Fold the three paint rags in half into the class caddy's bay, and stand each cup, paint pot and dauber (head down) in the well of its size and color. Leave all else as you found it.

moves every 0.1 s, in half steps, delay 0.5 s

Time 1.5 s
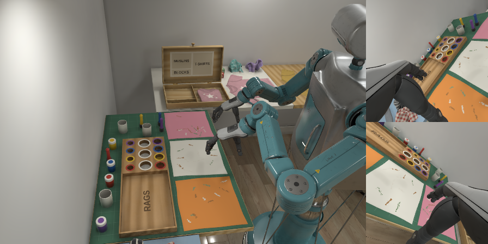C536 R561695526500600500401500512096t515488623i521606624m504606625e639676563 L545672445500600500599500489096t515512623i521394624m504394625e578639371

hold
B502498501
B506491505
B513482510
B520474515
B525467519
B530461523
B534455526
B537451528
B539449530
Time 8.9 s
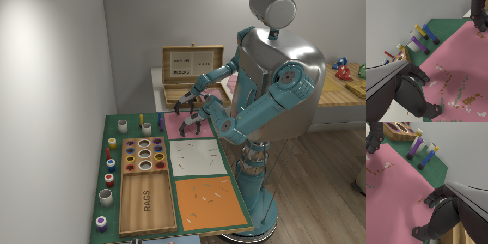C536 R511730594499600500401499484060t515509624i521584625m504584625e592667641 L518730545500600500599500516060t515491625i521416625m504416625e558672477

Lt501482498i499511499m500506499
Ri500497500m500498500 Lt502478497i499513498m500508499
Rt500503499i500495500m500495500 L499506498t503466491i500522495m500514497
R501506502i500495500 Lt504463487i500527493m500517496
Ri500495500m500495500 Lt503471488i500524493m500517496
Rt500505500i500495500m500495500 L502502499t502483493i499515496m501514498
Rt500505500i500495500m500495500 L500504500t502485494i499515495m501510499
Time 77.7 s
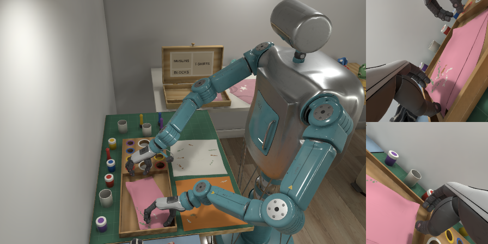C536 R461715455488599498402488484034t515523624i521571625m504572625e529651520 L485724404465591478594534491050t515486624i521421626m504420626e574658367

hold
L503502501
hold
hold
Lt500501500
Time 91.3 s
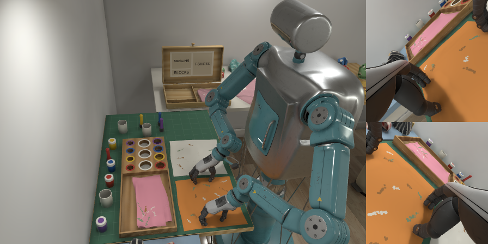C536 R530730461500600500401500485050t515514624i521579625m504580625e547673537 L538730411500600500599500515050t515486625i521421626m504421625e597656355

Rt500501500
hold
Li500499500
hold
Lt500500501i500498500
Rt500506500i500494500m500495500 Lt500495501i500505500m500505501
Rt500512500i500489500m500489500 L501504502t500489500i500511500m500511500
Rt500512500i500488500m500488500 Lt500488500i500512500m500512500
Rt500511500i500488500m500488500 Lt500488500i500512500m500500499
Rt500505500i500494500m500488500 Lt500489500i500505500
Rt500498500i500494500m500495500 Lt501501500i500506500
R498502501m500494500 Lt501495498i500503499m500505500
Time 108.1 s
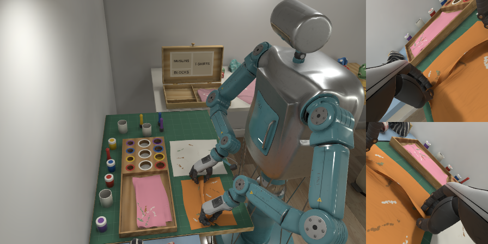C536 R527730460495600500401495485010t516533623i521557624m504559624e549674537 L535730411501600500599499516000t515456620i518442623m504444622e597658356

Rt499507498i497491497m500495499 Lt499501501i500504499
Rt499503500i498493499m500497500 Lt499502501i500503499m500499501
Rt499501500i499495499 Lt499502501
Rt499499501i499497500m500499500 Lt499503501i500502500
Lt499504501
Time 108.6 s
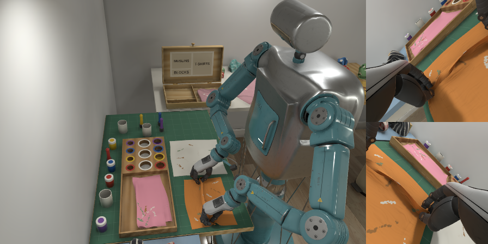C536 R527730460495600500401495485000t517541621i523554624m504554623e549675537 L536730410501600500599499516000t517456621i521442625m504444623e597658356

Rt500499501i500499500 Li500501500
hold
Rt500499501m500499501 Lt499503501m500499501
hold
Rt500502499i500498499m500498500 Lt500500501i500502499m500501500
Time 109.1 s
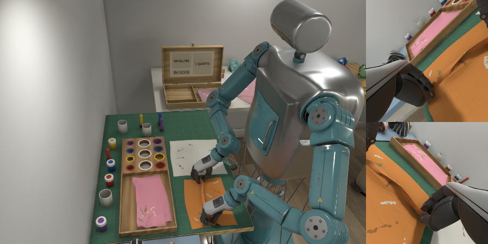C536 R528730460495600500401495485001t515537623i521552625m504553624e549675537 L536730411501600500599499516000t516459623i521443625m504443624e597658356

Rt500506498i499495498m501497499 Lt500496499i500505498m500502499
Rt500507498m501496499 Lt500496498
Lt500496498i500505498m500502499
Li500505499
Ri500495498
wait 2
R504502498501500497500 L503502501
R504496498500500496500 L503498501
R502490499 L503490501
R500484500 L500484500
R498480501499500498500 L498478501
R498474501501500497500 L497474499
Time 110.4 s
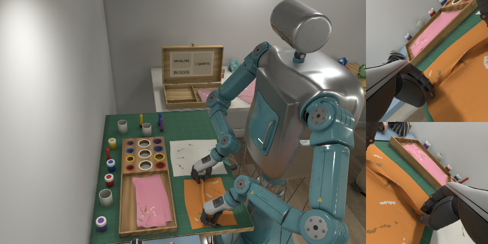C536 R527730460495600500401495485000t516537624i521552625m505552625e549674537 L536730411501600500599499516000t516459623i521444625m504445624e597658356

R498470501 L497468499501500502500
R500466500e486490498 L497464499
R500462500499500498500e484488498 L500460500
R499458498 L498458501
R497456499 L497456499498500501500
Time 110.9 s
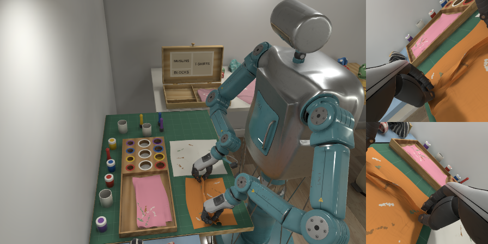C536 R528727460497600500401497485000t515537624i521552625m505551625e548674538 L536727411501600500599499516000t515459623i521445625m504445624e597657355

R497456499 L495456498499500503500e491480491
R493456499 L493458499
R490456498501500502500 L490456498499500503500
R490458498 L490456498499500503500
R490458498500500504500 L490458498499500503500
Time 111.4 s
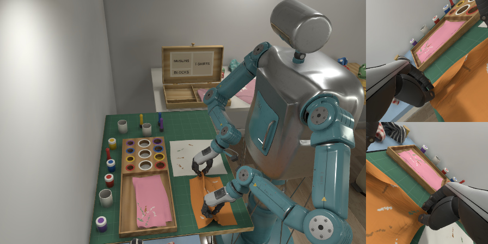C536 R528717460499600500401499485000t515537624i521552625m505551625e545672538 L536717411501600500599499515000t515459623i521445625m504445624e597653353

R488458497e482484493 L487458499500500504500
R486458498500500504500e479482492 L484460498500500504500
R481458497500500504500 L482460499500500504500
R479460498500500504500 L479460498500500504500
R478464499500500504500 L478462499500500504500
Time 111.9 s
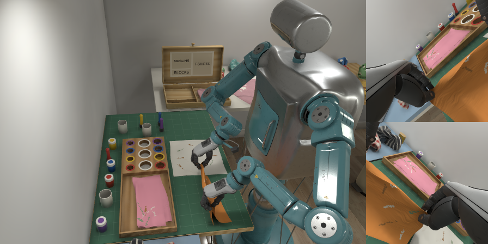C536 R526706460498600500401498485000t515537624i521552625m505551625e542669536 L534706410498600499599502515000t515459622i521445625m504445624e595649351

R476466500498500505500 L473466499498500505500
R476472500498500505500 L476472500498500505500
R478478499500500504500 L478478501500500504500
R482482499500500504500 L484484498500500504500
R488488499 L488488499
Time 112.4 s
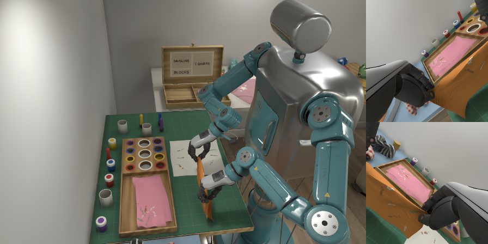C536 R521695459494600500401494485000t515537624i521552625m505551625e537665534 L529695410494600499599506515000t515459622i521445625m504445624e592646350

R494494501
L498498501
R500500500
hold
hold
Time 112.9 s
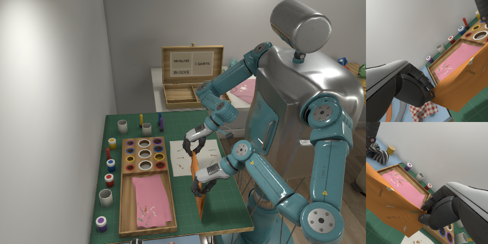C536 R516688459490599499402490485000t515537624i521552625m505551625e535662534 L523688410490599498598510515000t515459622i521445625m504445624e589645350

hold
hold
hold
hold
hold
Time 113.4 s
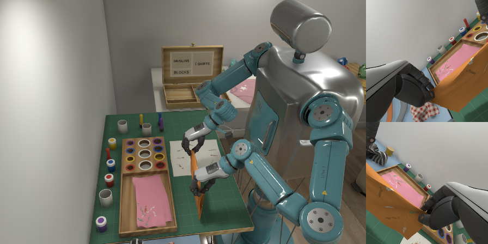C536 R515687459489599499402489485000t515537624i521552625m505551625e534661534 L522687410490599498598511515000t515459622i521445625m504445624e589645350

hold
hold
hold
R491500500501500502500 L491500500501500502500
R482498499 L481498497499500503500
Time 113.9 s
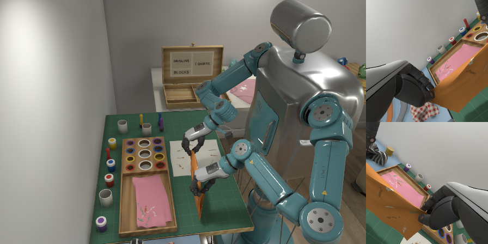C536 R515687459489599499402489485000t515537624i521552625m505551625e534661534 L522687410490599498598511515000t515459622i521445625m504445624e589645350

R471498500500500504500 L471496498500500504500e486496504
R462496499499500507500 L462496497499500507500
R451496498497500508500e488484508 L451498498499500507500
R442496497497500508500e486482508 L444498497499500507500
R437496497500500509500e487482506 L439496496500500509500
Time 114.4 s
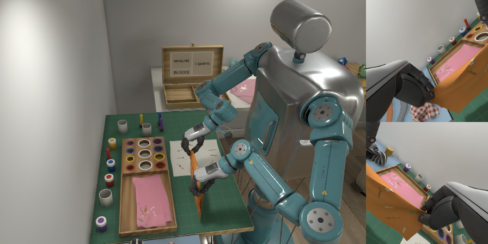C536 R514687459489599499402489485000t515537624i521552625m505551625e534661534 L521687410489599498598511515000t515459622i521445625m504445624e588645350

R437494497498500510500e489484505 L439494496498500510500
R439496496498500510500 L439494496498500510500
R439496496498500510500 L439496496498500510500
R439496496498500510500 L438498495500500509500
R439498496498500510500 L438498495500500509500
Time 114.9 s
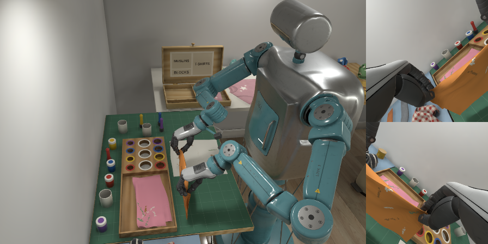C536 R501686459483598498403483485000t515537624i521552625m505551625e532658536 L509686409483599497597517515000t515459622i521445625m504445624e584645353

R438500495500500509500 L438500495500500509500
R438500495499500507500 L438500495498500510500e473500519
R438502495497500508500 L438502495498500510500
R440504494498500510500e491486491 L438504495500500509500
R440506494500498509500 L440506494500500509500
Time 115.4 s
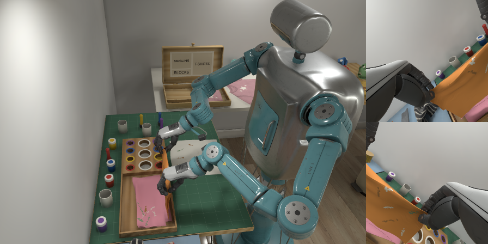C536 R485685458475597497404474485000t515537624i521552625m505551625e529654536 L492685408476597496596525515000t515459622i521445625m504445624e577647357

R440506494499498507500 L439506492500500509500
R445508494498500505500 L445510494499500507500
R449510494498500505500 L449512494498500505500
R456514494498500505500 L456512494500500504500
R461516496500500504500 L463514495500500504500
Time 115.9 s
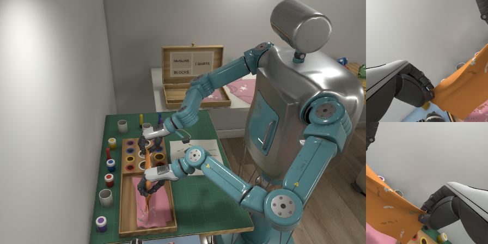C536 R468685456467594496407467486000t515537623i521552625m505551625e528652533 L476686406468595495594532515000t515459622i521445625m504445624e570648362

R469518494 L468516497
R474518496 L474518496
R479516498 L479518496
R484514498 L484516498
R488510499 L488510499
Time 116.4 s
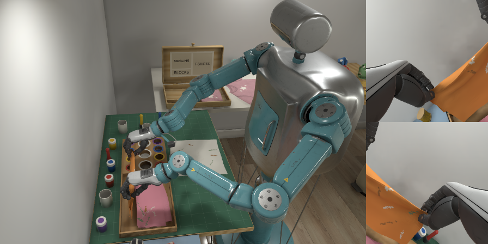C536 R454688455463593495408463486000t515537623i521552625m505551625e527650528 L462689404464593494592537515000t515459622i521445625m504445624e564649369

R491508500 L493508499e495494502
L496504500
hold
hold
hold
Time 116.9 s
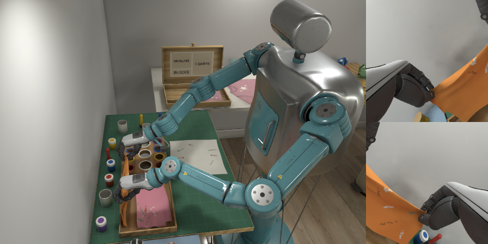C536 R448693454463593495408462486000t515537623i521552625m505551625e527649523 L456693404463593494592537514000t515459622i521445625m504445624e560651374

hold
hold
hold
hold
hold
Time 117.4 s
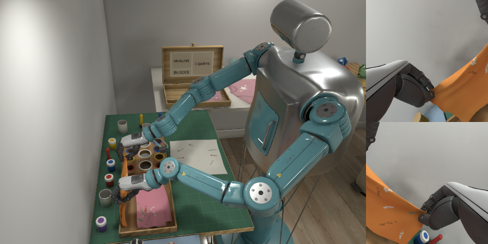C536 R448693454463593495409462486000t515537623i521552625m505551625e527649522 L455694404463593494592538514000t515459622i521445625m504445624e559650374

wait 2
R497506499 L499500498
R497512497 L497500499
R497516497 L496500500
R497514499 L496500502
R496514500 L496500502
R497514499 L496500500
R497514499
R499514498 L497502499
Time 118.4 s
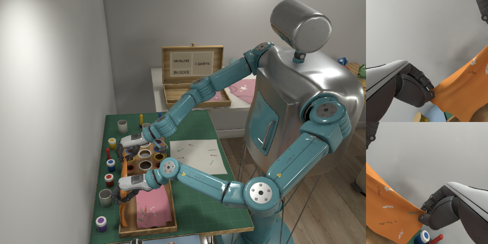C536 R447695454463593495408462486000t515537623i521552625m505551625e528649521 L455694403463593494592538514000t515459622i521445625m504445624e559650374

R504514500 L504508500
R512516501 L512512501
R514516502e502506510 L517514503
R517514503 L517516503
R517512503 L519518503
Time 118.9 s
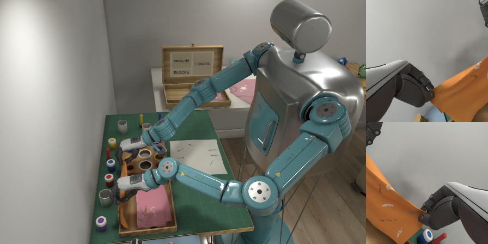C536 R446698453463593495408462486000t515537623i521552625m505551625e529650519 L454694403463593494592538514000t515459622i521445625m504445624e559650375

R519512503 L519516503
R519510503 L519514503
R517508503 L519514503
R517508503 L516514502
R515506504 L514514502
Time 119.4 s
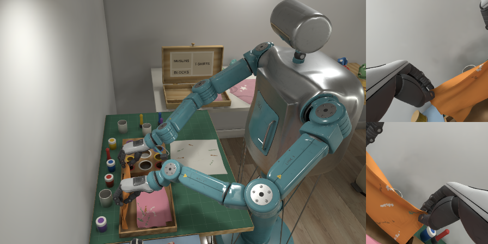C536 R449702454463593495409462486000t515537623i521552625m505551625e529652520 L457697404463593494592538514000t515459622i521445625m504445624e561652375

R512504503 L512512501
R510504502 L512510501
R507504501 L507506501
L503502501
hold
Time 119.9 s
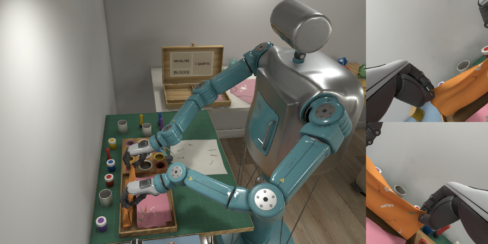C536 R454705454463593495409462486000t515537623i521552625m505551625e531655523 L462701405463593494592538514000t515459622i521445625m504445624e564654373

hold
hold
hold
hold
hold
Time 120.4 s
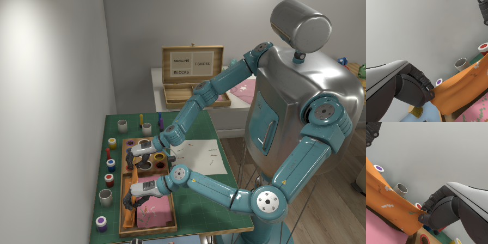C536 R456706455463593495409462486000t515537623i521552625m505551625e531656524 L464703405463593494592538514000t515459622i521445625m504445624e566656373

hold
hold
R493498499 L493502499
R484496498 L486504498
R481494497 L481504497
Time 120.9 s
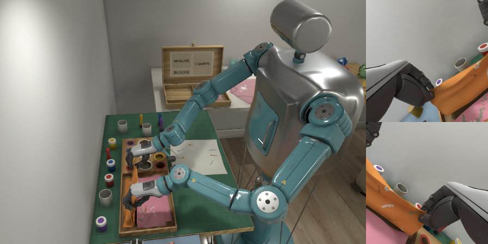C536 R456706455463593495408462486000t515537623i521552625m505551625e531656524 L464703405463593494592538514000t515459622i521445625m504445624e566656373

R481494497 L481504497
R481494497 L481506497
R481496497 L481508497
R481498497 L483508497
R482498499 L486508498
R490502498 L490510498
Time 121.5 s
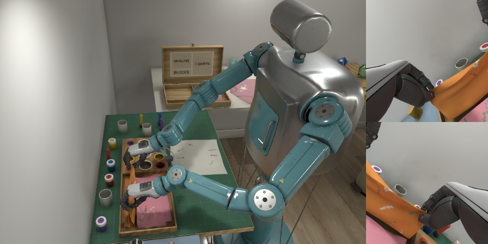C536 R453705454463593495408462486000t515537623i521552625m505551625e531655523 L461703404463593494592538514000t515459622i521445625m504445624e564655374

R499508498 L497512499
R504514500 L503514501
R505514502 L505516502
R512516503 L512518501
R517520503 L517520503
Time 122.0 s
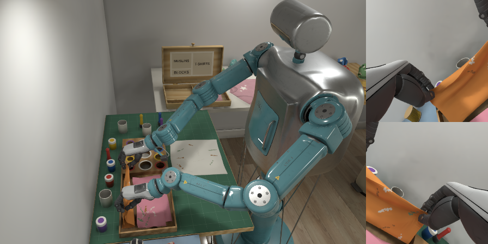C536 R448704454463593495408462486000t515537623i521552625m505551625e530653519 L456705404463593494592538514000t515459622i521445625m504445624e561655378

R519522504 L521520502
R521520502e505510511 L521520502
R523522503e505510511 L521522502e513508494
R524524505e508514512 L519520504e513506494
R524526505e511516510 L521520504
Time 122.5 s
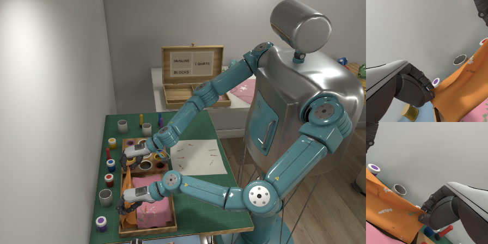C536 R450708454463593495408462486000t515537623i521552625m505551625e531654519 L458710404463593494592538514000t515459622i521445625m504445624e562657379

R526524504e511516510 L521520504
R523520503e509514509 L518518501
R519516503e508510508 L514516502
R517516503 L514514502
R517514503 L512510503
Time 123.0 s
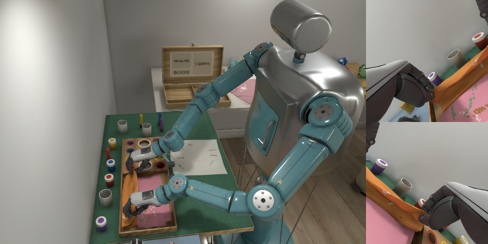C536 R456714455463593495409462486000t515537623i521552625m505551625e533658521 L463715405463593494592538514000t515459622i521445625m504445624e565660378

L509508500
hold
hold
R500500500 L500500500
hold
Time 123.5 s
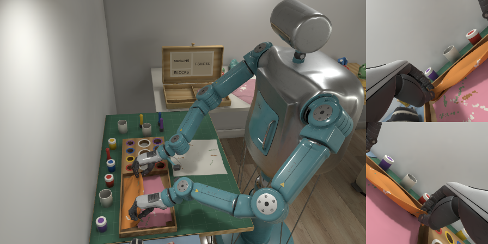C536 R462719456463593495409462486000t515537623i521552625m505551625e535661524 L468719405463593494592538514000t515459622i521445625m504445624e569662377

R502500499 L503498501
R504498500 L505496502
R507496501 L507492501
R508494503 L509492500
R510496502 L512494501
R510500502 L512498503
R511502500 L514502502
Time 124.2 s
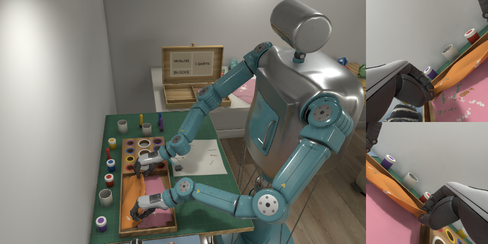C536 R463719456463593495408462486000t515537623i521552625m505551625e536662524 L469720406463593494592538514000t515459622i521445625m504445624e570663377

R510504502 L514504502
R510504502 L513504501
R510506502 L512504501
R509506500 L510506502
R509508500 L510508502
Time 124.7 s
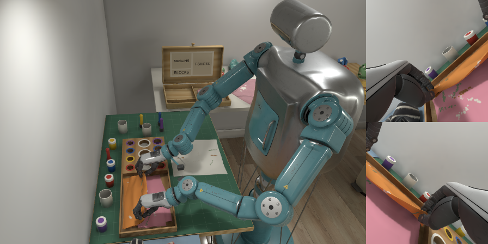C536 R465718456463593495408462486000t515537623i521552625m505551625e536663526 L472718406463593494592538514000t515459622i521445625m504445624e571663375

R507508501 L510508502
R505508502 L507506501
R504506500 L504506500
R504506500 L504508500
R504506498 L505506502
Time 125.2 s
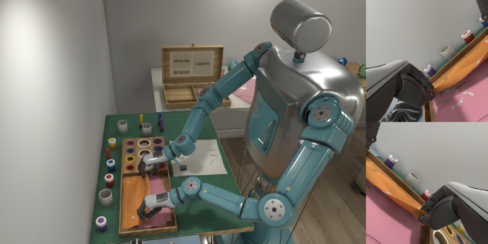C536 R468720457463593495408462486000t515537623i521552625m505551625e537664527 L475720407463593494592538514000t515459622i521445625m504445624e574664374

hold
hold
hold
hold
hold
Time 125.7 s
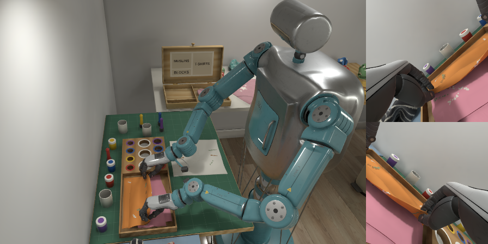C536 R469722457463593495409462486000t515537623i521552625m505551625e538665527 L477722407463593494592538514000t515459622i521445625m504445624e575665374

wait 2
R494488501500500496500 L493488499500500496500
R486476498500500491500 L486474498502500490500
R481470497501500488500 L481468497501500488500
R481472496501500488500 L481468497501500488500
R479470496503500488500e476470491 L479466496503500488500e468466492
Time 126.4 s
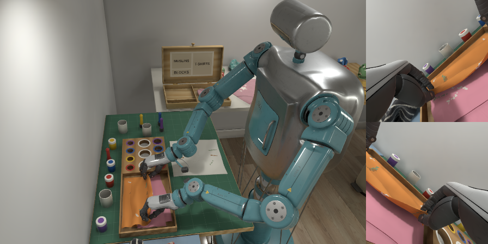C536 R469722457463593495408462486000t515537623i521552625m505551625e538665527 L477722407463593494592538514000t515459622i521445625m504445624e576665374

R474470496502500486500 L476464495502500486500
R470470496502500486500 L473464494502500486500
R472472495501500487500 L472466497502500486500
R472474495501500488500 L474468496501500488500
R472480497502500490500 L477472497501500488500
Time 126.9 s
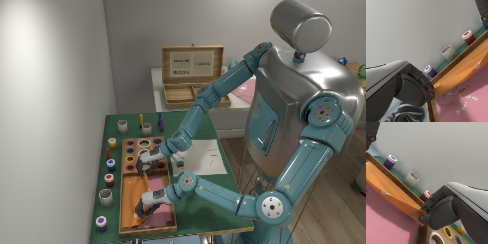C536 R465716456471596496406470485000t515537624i521552625m505550625e535662527 L473715407471596495594530515000t515459622i521445625m504445624e571661373

R474482496502500490500 L478474495502500490500
R476484495500500491500 L478478495500500491500
R476490495501500493500 L479492496501500493500
R477496497 L479504498500500496500
R481502496 L479510498500500496500
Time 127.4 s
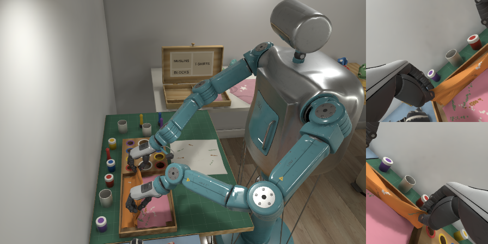C536 R458709455482598498403482485000t515537624i521552625m505550625e530654522 L467706406483598497597518515000t515459622i521445625m504445624e562653373

R481500497500500500500e498480475 L481512496500500496500
R488504497e497482479 L486514498
R494510501e496492486 L493516499501500497500
R498514501e500498489 L496518500
R498514501499500498500e501496488 L497518499499500498500
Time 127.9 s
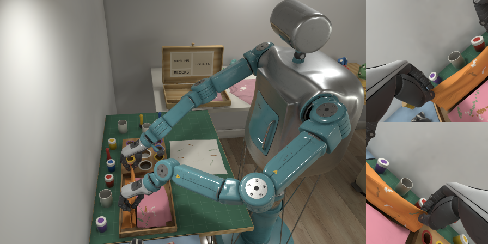C536 R452706454488599499402488485000t515537624i521552625m505550625e528648515 L462704405489599498598511515000t515459622i521445625m504445624e557648377

R504516500500500496500e501496488 L503520501500500496500
R512518501501500493500e500502491 L510522502501500493500
R514520502502500490500e503502492 L514522502502500490500
R515522504502500490500 L516522502502500490500
R517520503502500490500 L516522502501500488500
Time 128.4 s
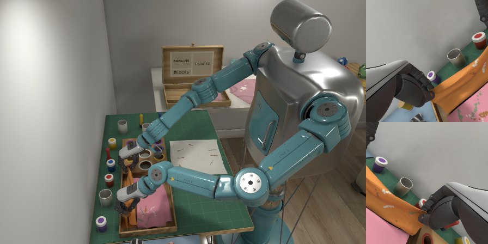C536 R450709454489599499402489485000t515537624i521552625m505550625e528645510 L459708404492600499598508515000t515459622i521445625m504445624e554648382

R521520502501500488500 L519522503501500488500
R521522504501500488500 L519522504501500488500
R521522504501500488500 L521522502501500488500
R521518502502500490500 L519518503
R519516503502500490500e500498500 L517514503500500496500
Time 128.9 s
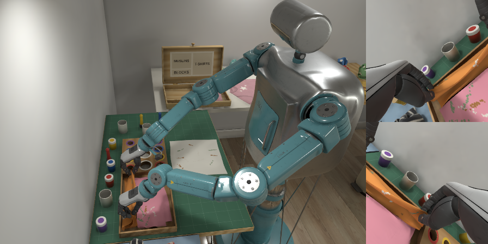C536 R453714455496600500401496484000t515537624i521552625m505550625e529645508 L462714405500600500599500515000t515459622i521445625m504445624e553649383

R519514503501500493500e497500503 L517514503501500497500
R515512504501502493500e500502504 L516514502501500497500
Re501502502 L512508501
R503504501
R500500500
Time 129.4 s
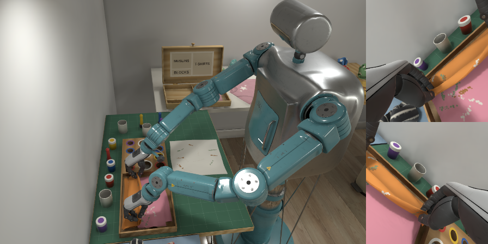C536 R459719455506600501401506485000t515537624i521552625m505550625e530646508 L467719405508600501598492515000t515459622i521445625m504445624e554651384

hold
hold
R503502501499500507500 L502502499499500507500
R505502502497500512500 L506504499499500512500
R509504505498500516500 L509506500498500514500
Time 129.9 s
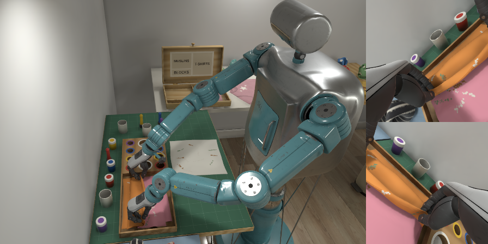C536 R462721456510600502402510485000t515537624i521552625m505550625e530646508 L470721406510599501598490515000t515459622i521445625m504445624e555652383

R510504502498500516500 L509504500498500516500e520508480
R510504502498498514500 L510504502498500516500
R509502500496498515500 L509504500498500516500
R510506502497500517500 L510506502497500517500
R510506502497500517500 L509506500497500517500
R512506501498500516500 L510504502497500517500
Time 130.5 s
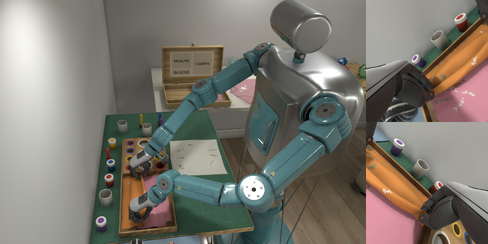C536 R463721456502600501401502485000t515537624i521552625m505550625e529649514 L471722406503600500599497515000t515459622i521445625m504445624e558654380

R512506503498500516500 L510504502497500517500
R512506501497500517500 L510506502498500516500
R510504502497500517500e505510511 L509506500498500516500
R507504501e502504505 L507504501499500512500
R502502499500500504500e500502500 L503502501
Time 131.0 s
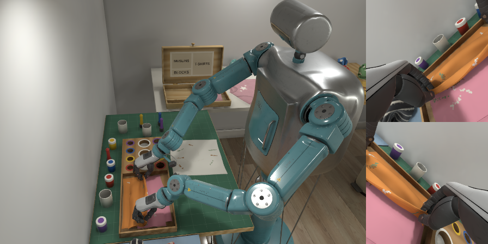C536 R465723456487599498402487485000t515537624i521552625m505550625e530653521 L473723406488599498598512515000t515459622i521445625m504445624e564658376

hold
R500500500
hold
hold
Ri499495499
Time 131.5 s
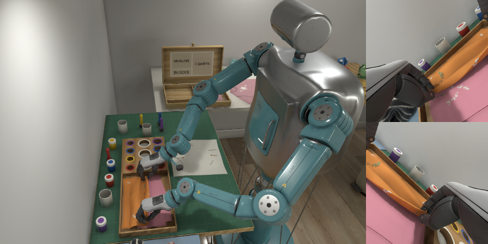C536 R467724457474597496405474485000t515537624i521552625m505550625e531656524 L475724406474597496595526515000t515459622i521445625m504445624e570662375

Rt500501499i500501500m499503500 Lt500502501i500499500m500496501
Rt500492500i500511501m499513500 Lt500511501i500490500m500489501
Rt500486501i500519501m500520501 Lt500518502i500485500m500485501
Rt500486501i500518500m500518500 Li500486501m500487501
Ri500511500 Lt500511501
hold
